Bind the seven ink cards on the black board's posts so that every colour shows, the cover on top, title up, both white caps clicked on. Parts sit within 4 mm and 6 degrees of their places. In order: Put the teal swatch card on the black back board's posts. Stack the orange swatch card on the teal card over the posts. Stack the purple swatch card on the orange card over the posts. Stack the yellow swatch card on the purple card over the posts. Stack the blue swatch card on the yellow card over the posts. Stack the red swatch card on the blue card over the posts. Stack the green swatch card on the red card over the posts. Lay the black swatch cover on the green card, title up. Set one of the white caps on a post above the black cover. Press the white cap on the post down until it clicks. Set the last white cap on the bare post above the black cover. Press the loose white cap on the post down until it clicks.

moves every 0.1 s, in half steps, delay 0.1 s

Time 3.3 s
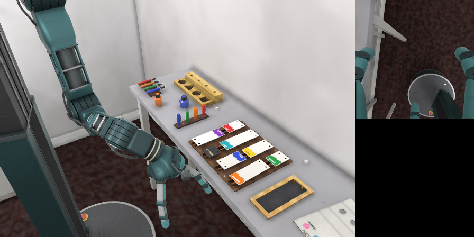C536 R488655376523596483404520482148t500416653i573542653m427542653e419617433

hold
R500494500
R500480500e500482500
R500464500e500464500
R500452500e500454500
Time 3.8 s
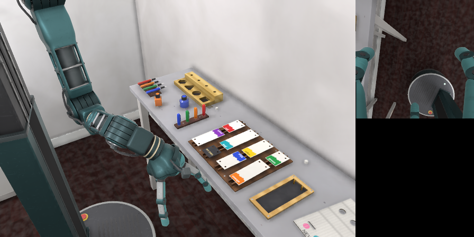C536 R488652376523596483404520482148t500416653i573542653m427542653e419616433

R500454500e500456500
R500462500e500458500
R500478500e498470502
hold
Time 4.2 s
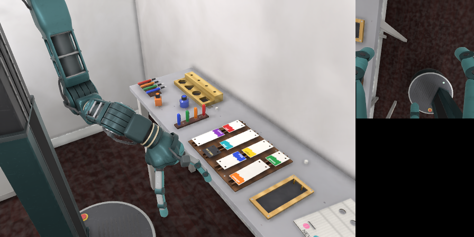C536 R488643376523596483404520482148t500416653i573542653m427542653e419606433

hold
hold
hold
R500500502
R506498510500496500500t500506500i495497500m505497500
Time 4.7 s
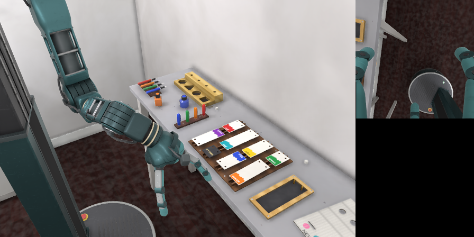C536 R488643376523596483404520482148t500416653i573542653m427542653e419605433

R513498524498490500500t500512500i490494500m510494500
R527496545498482502500t500511500i490494500m510494500
R538494567498474502500t500509500i491495500m509495500
R548492583496466502500t500506500i491495500m509495500
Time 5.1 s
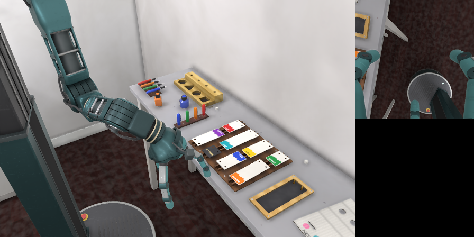C536 R491643381523596484405519475131t500426653i564537653m436537653e419605435

R551494598496460502500t500505500i491495500m509495500
R551492602496458500500t500505500i491495500m509495500
R545492605496460500500t500507500i491495500m509495500
R537492607496460498500t500508500i490495500m509495500
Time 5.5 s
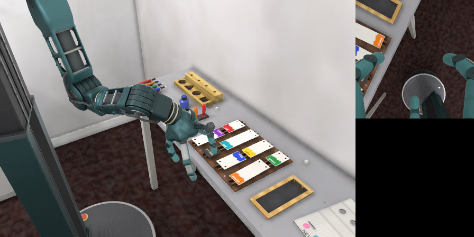C536 R502641400526596488415516450110t500434653i554531653m446531653e422605438

R531492609496458498500t500508500i496498500m504498500
R525492611496458496500t500508500i496498500m504498500
R519492613496458496500t500508500i497498500m503498500
R513492612496458498500t500499500i495497500m505497500
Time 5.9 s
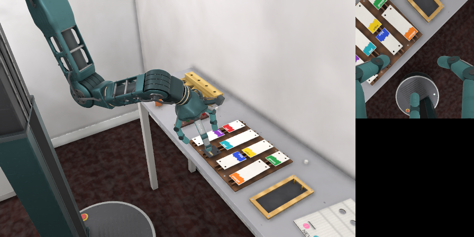C536 R509639423530595492434515427093t500443653i546527653m454527653e423606443

R507492614496458498500t500508499i483490497m517490497
R499492612498458498500t500503500i500500499m501500500
R493492612498458498500t500511499i492496499m508495499
R487490612498458498500t500499500i508505501m492505501
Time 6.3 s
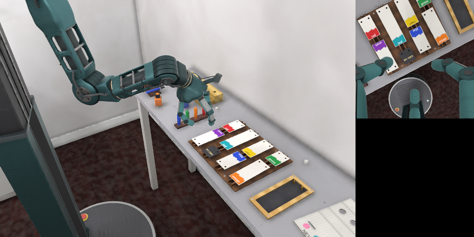C536 R510638447533594498459513410071t500450652i535520651m465520652e423606447

R481490611498456498500t500498500
R475492611496456498500
R469492609496456500500
R461492607498456500500
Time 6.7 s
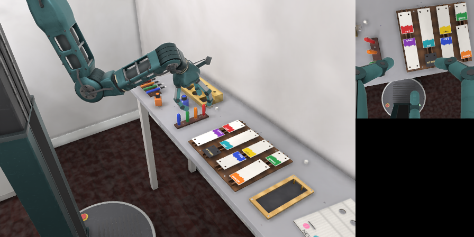C536 R506636471534594506489510401082t500450653i542524652m458524653e423606451

R457490603498456500500
R449492601498456500500
R443492598498456498500
R437492594498456498500
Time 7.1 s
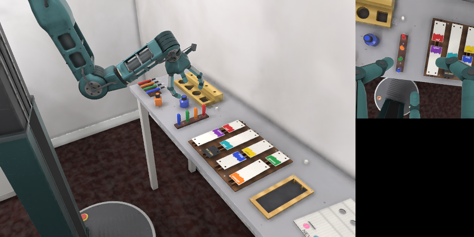C536 R497634494531594514521507403083t500450653i543525652m457525653e423606455

R431492590498456498500
R427490584498456500500
R424492580498456500500
R426492570498460498500
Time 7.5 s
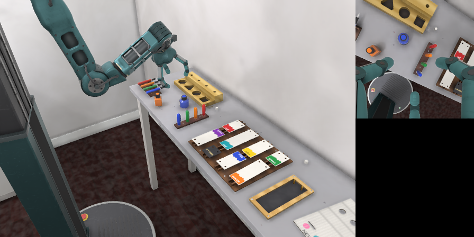C536 R483633513527594521551504414083t500450653i543525652m457525653e422606459

R434494558498464498500
R453494541500474500500
R473496525500484500500
R488498512
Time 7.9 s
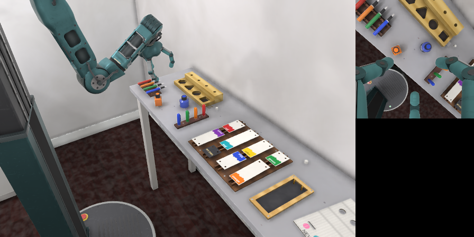C536 R468631526522594526572502431084t500450653i543525652m457525653e421605463

hold
hold
hold
B500500498
